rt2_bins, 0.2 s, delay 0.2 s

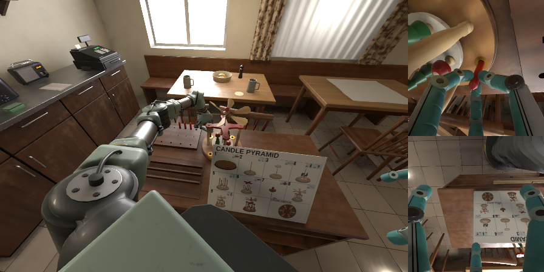R 402 -205 391, 0 0 -100, 0 100 0, 142, tips 0 -82 147, 71 41 147, -71 41 147. L 617 447 87, 19 -24 -95, -58 75 -31, 9, tips 0 12 145, 12 -6 146, -11 -6 146. Base. Head 40 44. Camera 90 54 669, 55 46 -69, 64 -77 0

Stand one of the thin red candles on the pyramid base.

0 128 128 128 128 128 128 0 128 128 128 128 128 128 128 128 128 128 129 126 128 128 128 255 128 128 128 128 128 128 128 128 128 128 128 128 128 128
